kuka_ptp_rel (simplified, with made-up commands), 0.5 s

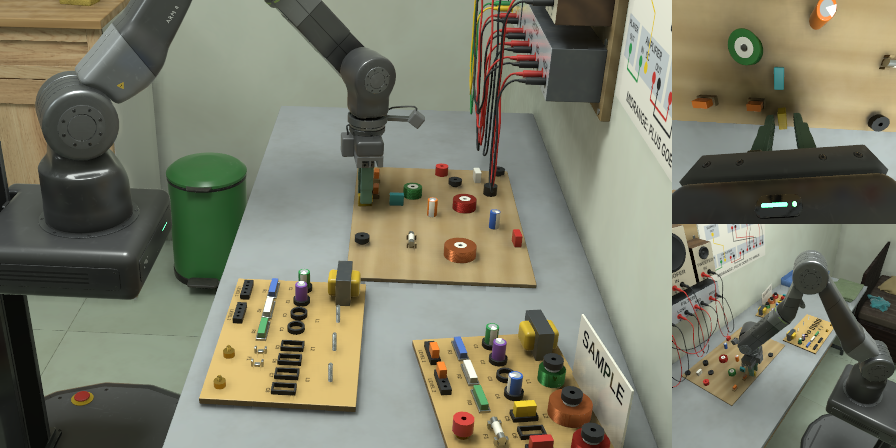R joints -26 46 91 0 43 17, 522 155 35, -1 0 -100, 15 -99 0, 27. Torso joints 405. Base. Camera 565 -1333 735, -6 89 -46, 100 7 1

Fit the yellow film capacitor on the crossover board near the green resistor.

PTP_REL {A1 -0.03, A2 0.51, A3 0.06, A4 -0.01, A5 -0.46, A6 0.03}
GRIP(7.7)
